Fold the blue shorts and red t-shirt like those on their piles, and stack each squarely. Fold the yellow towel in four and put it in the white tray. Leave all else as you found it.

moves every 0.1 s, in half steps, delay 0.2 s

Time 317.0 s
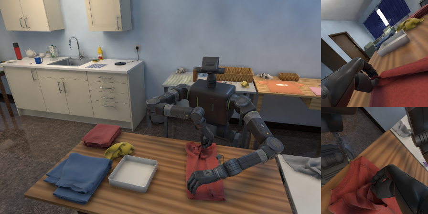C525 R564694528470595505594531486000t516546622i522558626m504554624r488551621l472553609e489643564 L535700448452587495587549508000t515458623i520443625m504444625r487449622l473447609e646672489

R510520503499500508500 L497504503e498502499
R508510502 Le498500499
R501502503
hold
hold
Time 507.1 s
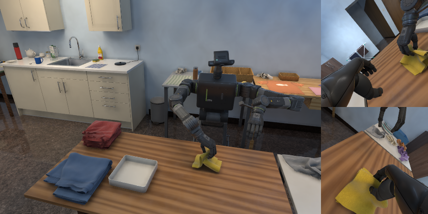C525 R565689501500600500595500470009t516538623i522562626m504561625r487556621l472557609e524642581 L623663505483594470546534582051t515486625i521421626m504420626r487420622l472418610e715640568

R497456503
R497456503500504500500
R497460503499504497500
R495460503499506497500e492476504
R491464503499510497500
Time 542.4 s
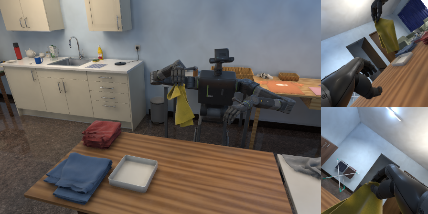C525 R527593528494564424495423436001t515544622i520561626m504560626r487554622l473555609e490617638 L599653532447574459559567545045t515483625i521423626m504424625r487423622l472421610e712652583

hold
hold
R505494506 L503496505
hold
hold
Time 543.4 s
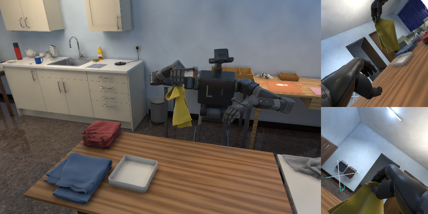C525 R527594527494564424495423436001t515544622i520561626m504560626r487554622l473555609e490617638 L598653531447574459559567545045t515483625i521423626m504424625r487423622l472421610e712652583

hold
hold
hold
hold
hold
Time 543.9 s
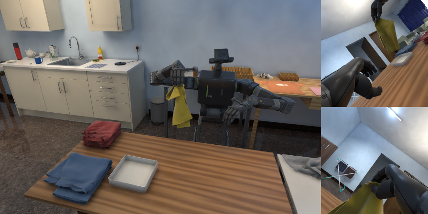C525 R526594527494564424495423436001t515544622i520561626m504560626r487554622l473555609e490617638 L598653531447574459559567545045t515483625i521423626m504424625r487423622l472421610e712652583

hold
hold
hold
hold
hold
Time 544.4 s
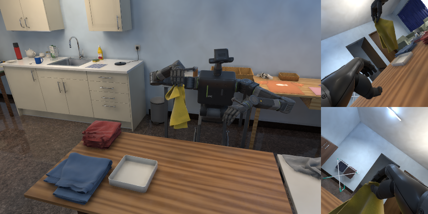C525 R526594527494564424495423436001t515544622i520561626m504560626r487554622l473555609e490617638 L598653531447574459559567545045t515483625i521423626m504424625r487423622l472421610e712652583

hold
hold
hold
hold
hold
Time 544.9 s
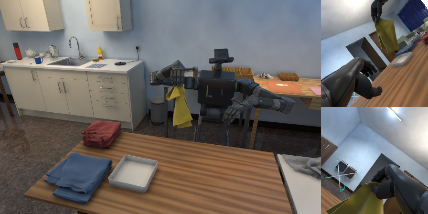C525 R526594527494564424495423436001t515544622i520561626m504560626r487554622l473555609e490617638 L598653531447574459559567545045t515483625i521423626m504424625r487423622l472421610e712652583

hold
hold
hold
hold
hold
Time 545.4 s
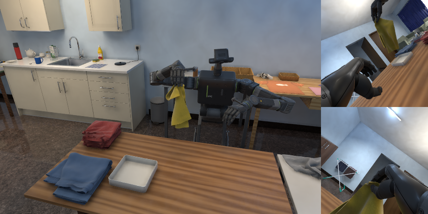C525 R526594527494564424495423436001t515544622i520561626m504560626r487554622l473555609e490617638 L598653531447574459559567545045t515483625i521423626m504424625r487423622l472421610e712652583

hold
hold
hold
hold
hold
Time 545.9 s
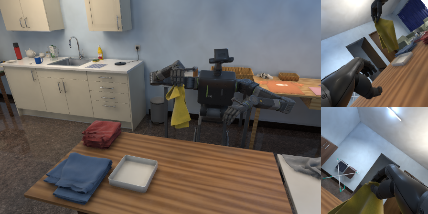C525 R526594527494564424495423436001t515544622i520561626m504560626r487554622l473555609e490617638 L598653531447574459559567545045t515483625i521423626m504424625r487423622l472421610e712652583

hold
hold
hold
hold
hold
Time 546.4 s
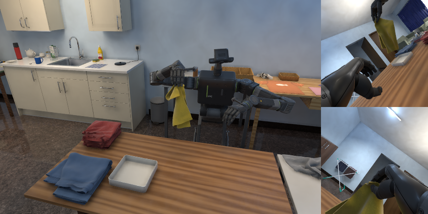C525 R526594527494564424495423436001t515544622i520561626m504560626r487554622l473555609e490617638 L598653531447574459559567545045t515483625i521423626m504424625r487423622l472421610e712652583

hold
hold
hold
hold
hold
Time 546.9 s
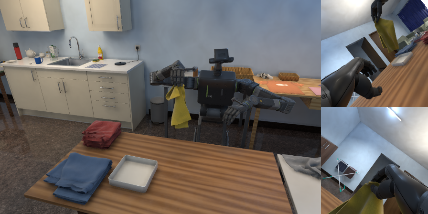C525 R526594527494564424495423436001t515544622i520561626m504560626r487554622l473555609e490617638 L598653531447574459559567545045t515483625i521423626m504424625r487423622l472421610e712652583

hold
hold
hold
hold
hold
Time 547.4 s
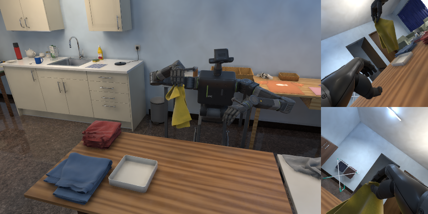C525 R526594527494564424495423436001t515544622i520561626m504560626r487554622l473555609e490617638 L598653531447574459559567545045t515483625i521423626m504424625r487423622l472421610e712652583

hold
hold
hold
hold
hold
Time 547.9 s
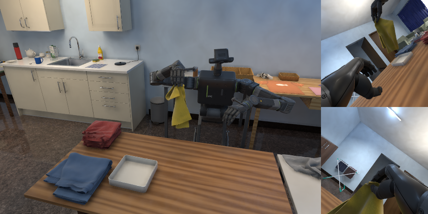C525 R526594527494564424495423436001t515544622i520561626m504560626r487554622l473555609e490617638 L598653531447574459559567545045t515483625i521423626m504424625r487423622l472421610e712652583

hold
hold
hold
hold
hold
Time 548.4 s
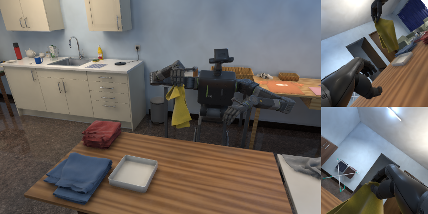C525 R526594527494564424495423436001t515544622i520561626m504560626r487554622l473555609e490617638 L598653531447574459559567545045t515483625i521423626m504424625r487423622l472421610e712652583

hold
hold
hold
hold
hold
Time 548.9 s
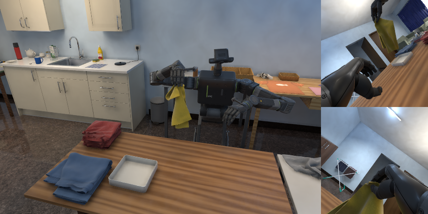C525 R526594527494564424495423436001t515544622i520561626m504560626r487554622l473555609e490617638 L598653531447574459559567545045t515483625i521423626m504424625r487423622l472421610e712652583

hold
hold
hold
hold
hold
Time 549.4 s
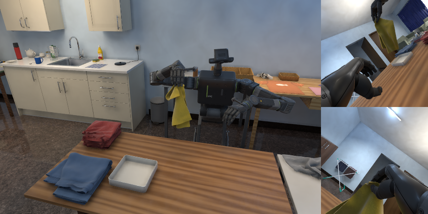C525 R526594527494564424495423436001t515544622i520561626m504560626r487554622l473555609e490617638 L598653531447574459559567545045t515483625i521423626m504424625r487423622l472421610e712652583

hold
hold
hold
hold
hold
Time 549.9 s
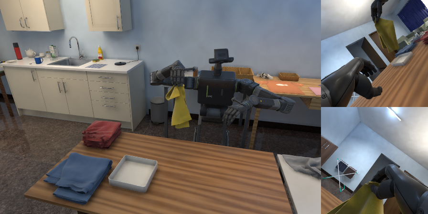C525 R526594527494564424495423436001t515544622i520561626m504560626r487554622l473555609e490617638 L598653531447574459559567545045t515483625i521423626m504424625r487423622l472421610e712652583

hold
hold
L496496499505500506500
L489496496510500509500i500501500
L478494491516500516500
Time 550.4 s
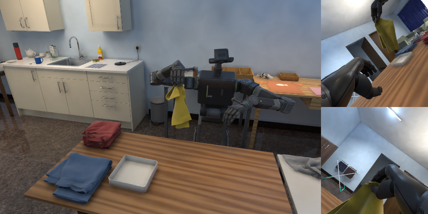C525 R526594527494564424495423436001t515544622i520561626m504560626r487554622l473555609e490617638 L597653531446574460558567546045t515483625i521423626m504424625r487423622l472421610e711652583

L472494489519500521500
L469494486522500524500
L469494486522500524500t500499500r500501500l500501500
L469492486521500526500
L469494486521500526500
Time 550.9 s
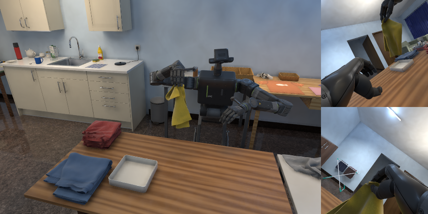C525 R526594527494564424495423436001t515544622i520561626m504560626r487554622l473555609e490617638 L590652528434570472547567557044t515483625i521424626m504424625r487423622l472421610e705656580

L469494486522500524500
L468494488522500524500
L470494488522498524500
L468496488522498524500m500501500
L469494486522500524500
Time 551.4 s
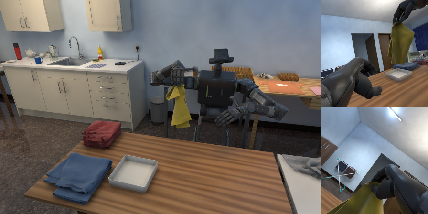C525 R526594527494564424495423436001t515544622i520561626m504560626r487554622l473555609e490617638 L581651525420559485533563570044t515482625i521424626m504424625r488424622l472422610e697663578

L469494486522500524500
L468494488522500524500
L468496488521500526500
L468496488521498526500
R501498503 L468496488522498524500t500499500i500501500r500501500
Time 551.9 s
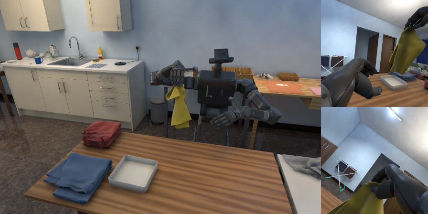C525 R526594527494564424495423436001t515544622i520561626m504560626r487554622l473555609e490617638 L573650522410543495521554581043t515482625i521424626m504425625r488424622l472422610e687670577

L466496489521500521500
L465496491520500523500l500501500
L464496493520500523500
L462496494520500523500e448524506
L463496492521498521500e446520506
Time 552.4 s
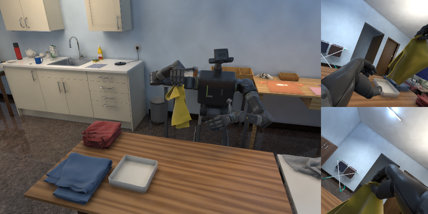C525 R526594527494564424495423436001t515544622i520561626m504560626r487554622l473555609e490618638 L563649519403525501512541590042t515482625i521425626m504425625r488424622l472422610e675678577

L462496494521498521500i500501500m500501500e443522509
L462496494521500521500e439524512
L462496494519500521500e441520515
L470498497515500517500
L480496498510498514500
